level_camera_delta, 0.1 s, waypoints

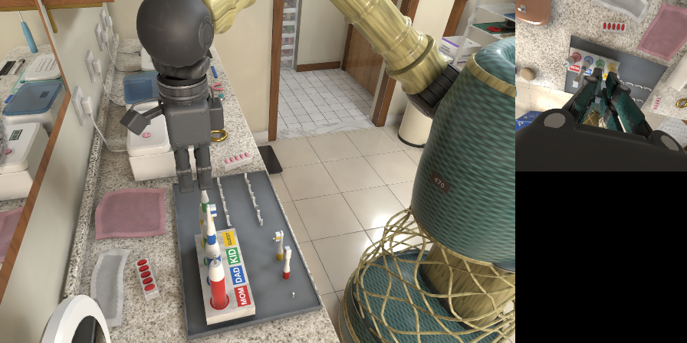R -95 363 425, -1 100 1, -24 -1 97, 10. Camera 1428, 1 63 77, 100 -1 0

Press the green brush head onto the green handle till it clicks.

R500500500500500500490
